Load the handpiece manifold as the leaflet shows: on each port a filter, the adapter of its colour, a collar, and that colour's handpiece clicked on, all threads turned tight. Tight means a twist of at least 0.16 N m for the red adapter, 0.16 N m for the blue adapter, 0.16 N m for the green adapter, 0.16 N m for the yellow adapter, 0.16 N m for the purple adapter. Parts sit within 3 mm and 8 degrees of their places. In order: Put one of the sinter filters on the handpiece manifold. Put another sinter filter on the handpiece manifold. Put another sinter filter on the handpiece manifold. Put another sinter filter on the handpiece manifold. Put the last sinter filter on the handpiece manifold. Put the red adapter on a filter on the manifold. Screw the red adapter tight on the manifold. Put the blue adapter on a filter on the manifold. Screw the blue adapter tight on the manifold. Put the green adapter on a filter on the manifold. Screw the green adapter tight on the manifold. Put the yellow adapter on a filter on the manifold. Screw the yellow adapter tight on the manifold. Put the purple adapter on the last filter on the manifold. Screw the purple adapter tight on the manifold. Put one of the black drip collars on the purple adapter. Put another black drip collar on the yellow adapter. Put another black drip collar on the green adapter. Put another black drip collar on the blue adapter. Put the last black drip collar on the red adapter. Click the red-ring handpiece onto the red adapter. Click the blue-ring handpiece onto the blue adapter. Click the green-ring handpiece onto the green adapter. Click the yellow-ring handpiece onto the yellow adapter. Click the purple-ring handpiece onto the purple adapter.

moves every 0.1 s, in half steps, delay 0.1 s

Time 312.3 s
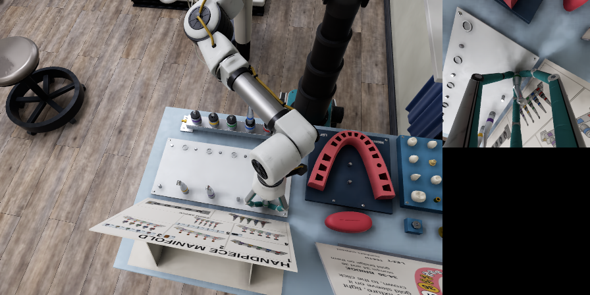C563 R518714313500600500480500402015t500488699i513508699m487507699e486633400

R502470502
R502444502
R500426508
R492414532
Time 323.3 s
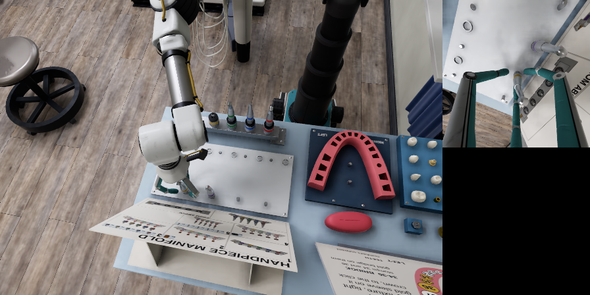C563 R459714325500600500480500402039t500474699i523513700m478513699e465628417

Rt500505500m503498500
Rt500505500i496498500m503498500
Rt500505500i496498500m503498500
Rt500505500i496498500m503498500
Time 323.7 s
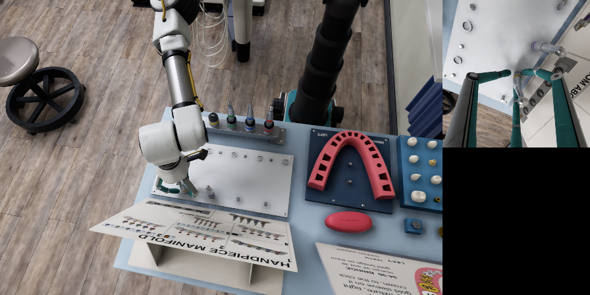C563 R459714325500600500480500402029t500480699i518510699m481511699e465628417

Rt500505500i496498500m503498500
Rt500505500i496498500m503498500
Rt500505500i496498500m503498500
Rt500505500i499500500m503498501
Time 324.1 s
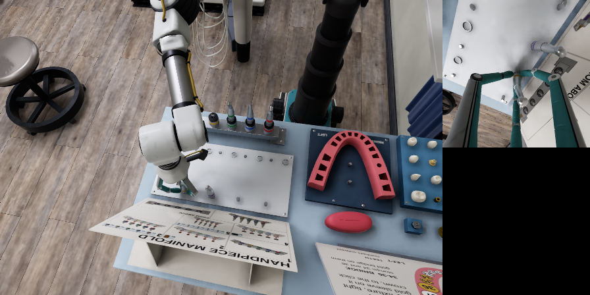C563 R459714325500600500480500402019t500486699i514508700m485509699e465628417

Rt500499500m504498501
Rt500504498i494496498m504498498
Rt500507497i490493496m508496496
Rt500506498i491495497m505497497
hold
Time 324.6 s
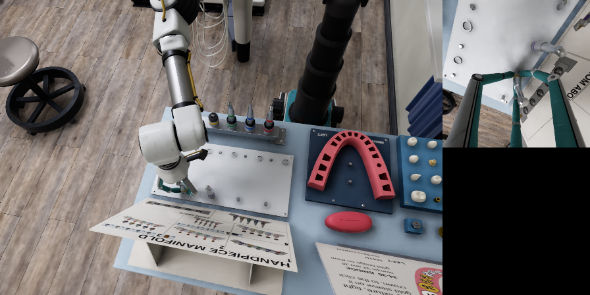C563 R459714325500600500480500402015t500488699i513508700m487508700e465628417

Ri493496498
Rm506497498
hold
hold
R502484502
